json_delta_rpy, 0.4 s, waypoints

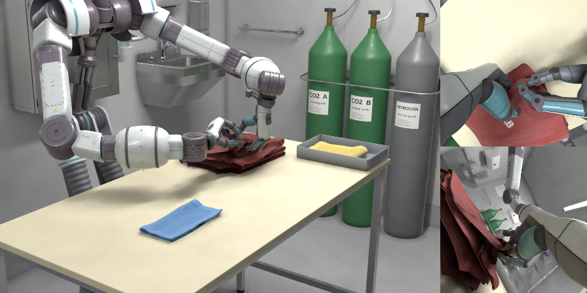R 651 70 124, 30 83 -48, -44 56 70, 0, tips 22 47 154, 31 64 155, 6 63 155. L 638 128 107, -80 1 -60, -60 1 80, 34, tips 21 -31 153, 30 -85 155, 6 -85 155. Base. Camera 1875 -1728 764, -56 78 -29, 81 58 0

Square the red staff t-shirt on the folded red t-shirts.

{"right": {"position": {"x": 1.2, "y": -1.6, "z": -2.0}, "rotation": {"roll": -0.9, "pitch": -0.1, "yaw": -0.4}, "thumb": {"thumb_x": 2.0, "thumb_y": 20.9, "thumb_z": -7.5}, "index": {"index_x": -1.8, "index_y": -14.3, "index_z": -5.8}, "middle": {"middle_x": 0.5, "middle_y": -6.0, "middle_z": -3.5}}, "left": {"position": {"x": -1.6, "y": -1.2, "z": 0.0}, "rotation": {"roll": 0.0, "pitch": 0.2, "yaw": 0.0}, "grip": 0.29, "thumb": {"thumb_x": 0.2, "thumb_y": 0.4, "thumb_z": 0.0}, "middle": {"middle_x": 0.0, "middle_y": -0.1, "middle_z": 0.0}}, "base": {"forward": -0.4, "left": 0.2, "turn_left": 0.0}}
